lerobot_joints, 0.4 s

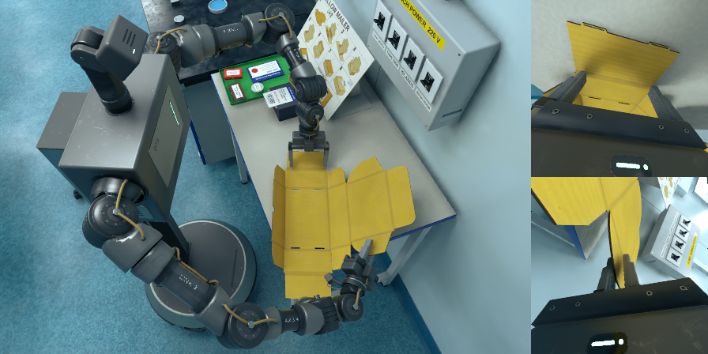R joints 57 30 -86 53 5 44 109, 696 -137 982, 38 92 -10, -61 33 72, 14. L joints 81 39 -110 99 -46 0 60, 503 195 905, 2 -38 -93, 100 6 0, 109. Torso joints 849. Base. Camera 484 -594 2121, -9 51 -86, 99 9 -5
{"right_j1.pos": 56.8, "right_j2.pos": 30.0, "right_j3.pos": -86.2, "right_j4.pos": 53.4, "right_j5.pos": 4.6, "right_j6.pos": 44.4, "right_j7.pos": 109.0, "right_grip.pos": 13, "left_j1.pos": 80.5, "left_j2.pos": 38.9, "left_j3.pos": -110.2, "left_j4.pos": 98.6, "left_j5.pos": -45.5, "left_j6.pos": -0.2, "left_j7.pos": 59.9, "left_grip.pos": 100, "t1.pos": 849.2, "forward.pos": 0.0, "left.pos": 0.0, "turn_left.pos": 0.0}

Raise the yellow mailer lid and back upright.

{"right_j1.pos": 58.4, "right_j2.pos": 30.5, "right_j3.pos": -88.6, "right_j4.pos": 53.1, "right_j5.pos": 5.4, "right_j6.pos": 48.9, "right_j7.pos": 104.7, "right_grip.pos": 13, "left_j1.pos": 79.1, "left_j2.pos": 37.6, "left_j3.pos": -112.3, "left_j4.pos": 95.5, "left_j5.pos": -42.9, "left_j6.pos": 0.2, "left_j7.pos": 58.3, "left_grip.pos": 100, "t1.pos": 848.7, "forward.pos": 0.0, "left.pos": 0.0, "turn_left.pos": 0.0}
